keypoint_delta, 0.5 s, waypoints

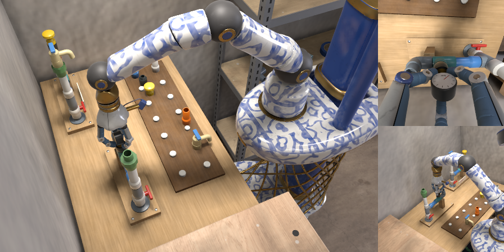R -214 905 673, 3 100 -7, -10 -7 -99, 19, tips 0 -15 144, 16 11 146, -15 9 145. Base. Camera 1091, 0 78 63, 100 0 0

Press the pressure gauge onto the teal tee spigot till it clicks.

R499501502504502536497497463t500480502i515508500m485508501 B500500500
